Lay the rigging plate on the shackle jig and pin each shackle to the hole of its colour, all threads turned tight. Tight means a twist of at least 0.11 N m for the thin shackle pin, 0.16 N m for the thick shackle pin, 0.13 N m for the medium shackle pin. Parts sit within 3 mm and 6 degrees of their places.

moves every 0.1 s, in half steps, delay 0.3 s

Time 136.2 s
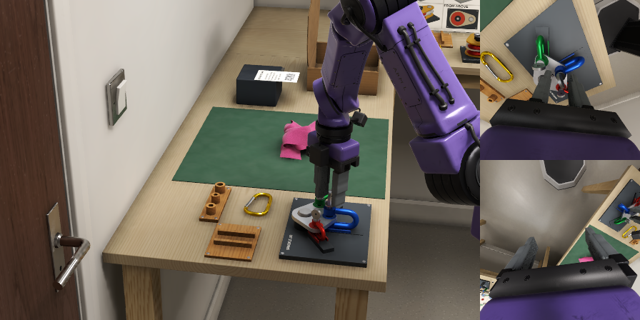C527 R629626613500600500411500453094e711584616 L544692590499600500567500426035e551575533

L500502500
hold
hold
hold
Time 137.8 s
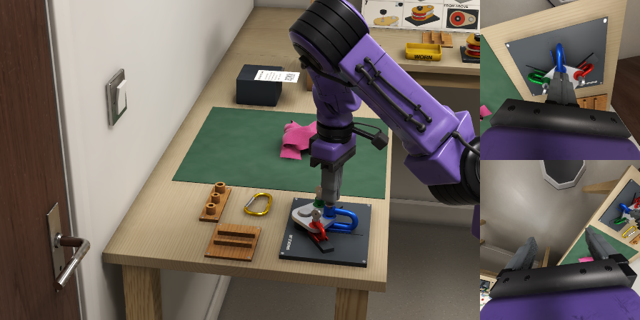C527 R629626613500600500411500453094e711584616 L544692590500600500429500430004e528591522

L498502501500636500500
L498502501503636501500
L498502501503638501500e475546487
L498502501501638502500
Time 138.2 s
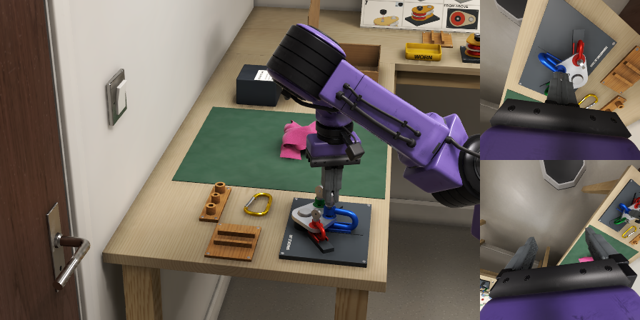C527 R629626613500600500412500453094e711584616 L544692590500600499400500495004e523598519

L498502501500636500500
L499502503500636500500e483538492
L498502501502636499500
L500502500503636501500
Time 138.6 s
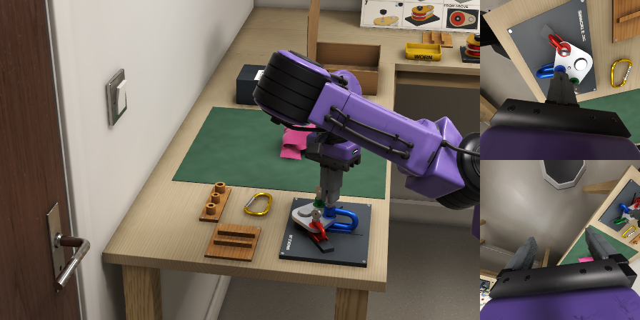C527 R629626613500600500412500453094e711584616 L544692590500600500430500571004e518606516

L500502500503636501500
L501502502501636502500e489530496
L501502502500636500500
L501502502500636500500
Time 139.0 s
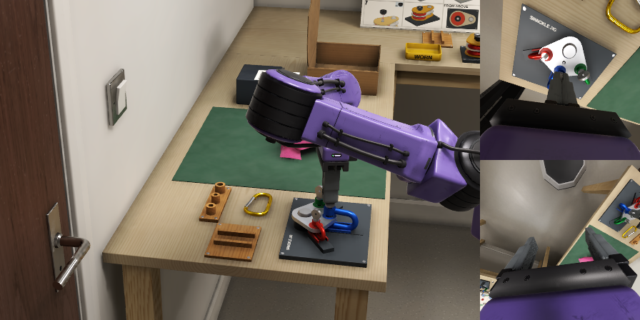C527 R629626613500600500412500453094e711584616 L544692590501600499506501600004e516612515

L500502500502636499500
L500502500502636499500
L500502500502636499500e494528496
L501502502500628500500
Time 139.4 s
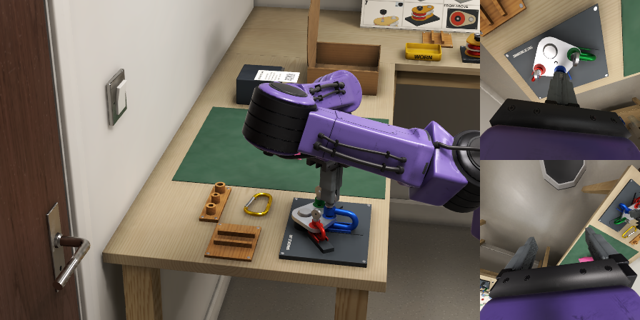C527 R629626613500600500412500453094e711584616 L544692590500600499584501554004e514617514

L501502502500590500500
L500502500499546498531
hold
hold
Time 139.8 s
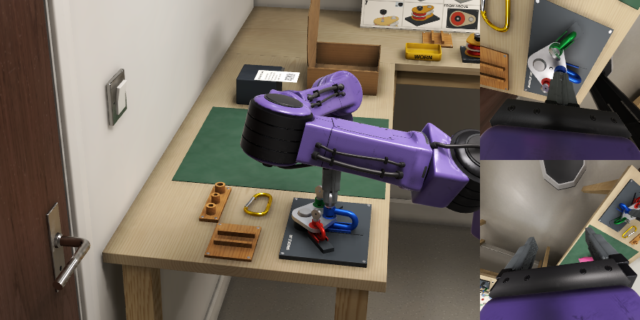C527 R629626613500600500411500453094e711583617 L544692590499600500597501477004e513621514

hold
hold
hold
L500500500501450502500
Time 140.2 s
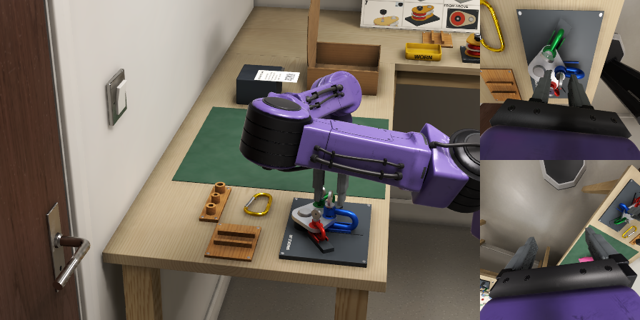C527 R629626613500600500411500453094e711583617 L544692590500600499594500466035e513621514

L500500500501400502500
L501500502500360500500e503484503
L501498502500354500500
L500498500500354500500
L500498500500354500500
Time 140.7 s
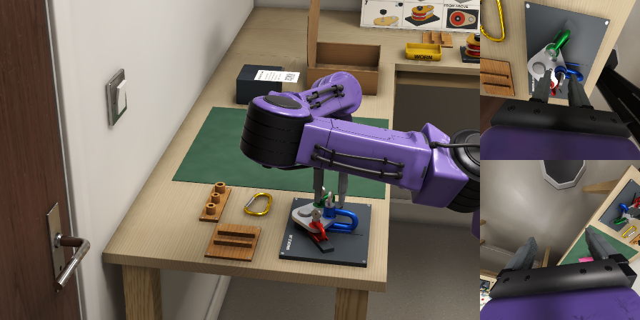C527 R629626613500600500411500453094e711583616 L544693590500600500600500490035e513620514

L502500499500354500500
L502500499500354500500e509474505
L500500500500354500500
L500500500500354500500
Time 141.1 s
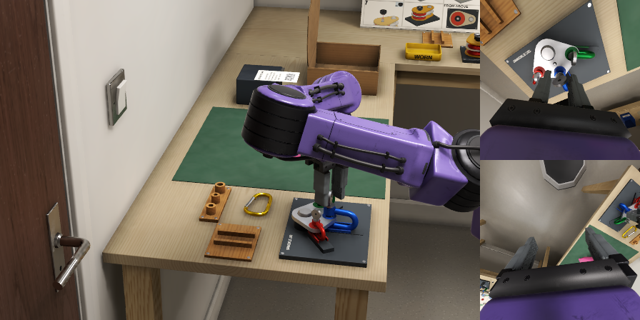C527 R629626613500600500411500453094e711583616 L544692590500600500570500572035e514616514

L500500500500354500500e514466507
L500500500500354500500
L500500500500352500500e517464510
L500498500498352501500
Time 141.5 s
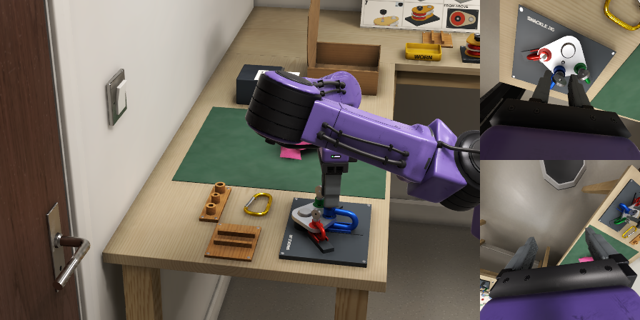C527 R629626613500600500412500453094e711584616 L544692590500600500487500599035e516611515

L500498500498354501500e522460515
L500498500500354500500
L500500500500354500500
L499500498500354500500e538444518
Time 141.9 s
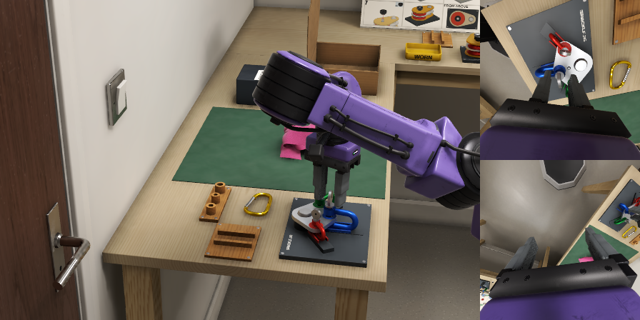C527 R629626613500600500412500453094e711584616 L544693590500600500414500551035e519604517

L500500500500354500500
L500500500500354500500e545446524
L500500500500354500500
L500498500500354500500e556448528
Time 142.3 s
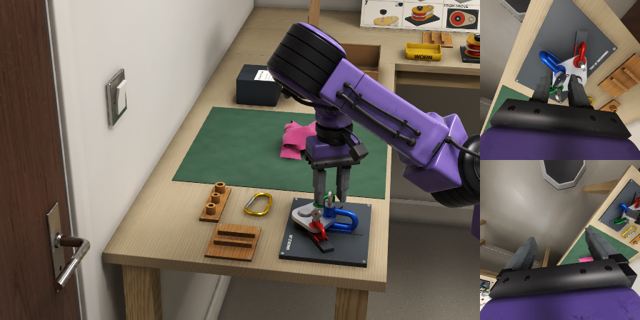C527 R628626613500600500412500453094e711584616 L544692590500600500406500465035e525595520

L500498500500354500500
L500498500500354500500e566454532
L500500500500354500500
L500500500501364502500e567464534
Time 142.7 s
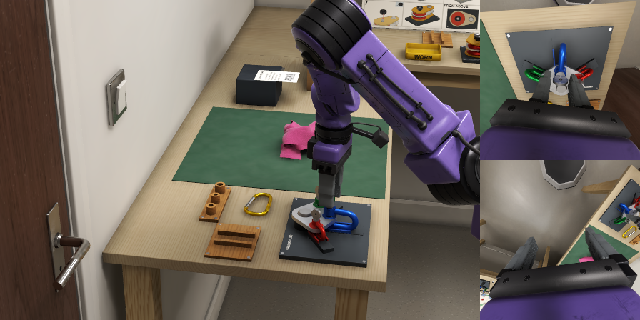C527 R629626613500600500411500453094e711584616 L544692590500600500480500402035e537583527

L500500500501406502500
L500500500500452500465
hold
hold
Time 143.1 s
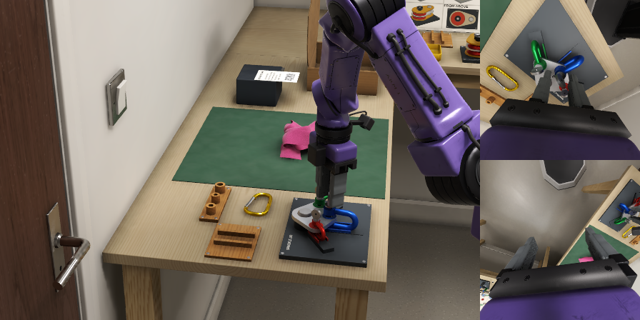C527 R629626613500600500412500453094e711584616 L544692590500600500555500416035e547577532

L500500500
hold
hold
L500500500500548500500
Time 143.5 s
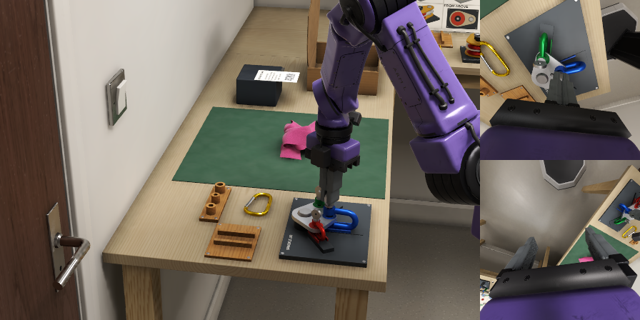C527 R629626613500600500411500453094e711584616 L544692590500600500572500430004e549576533

L500500500500594500500e451522473
L500500500500630500500
L499500498502634499500e429542461
L499500498500636500500
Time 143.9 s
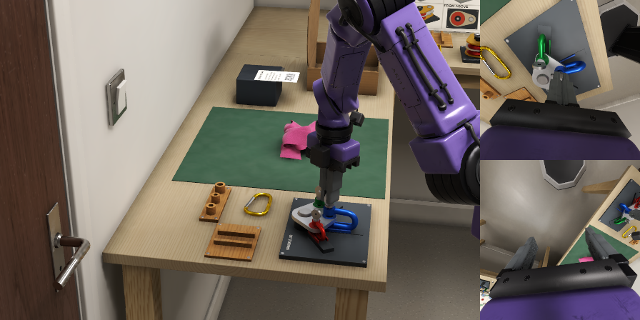C527 R629626613500600500411500453094e711584616 L544692590500600500561500421004e549576533

L499500498500634500500e435552465
L500500500500636500500
L498500501500634500500e443558470
L498500501500636500500
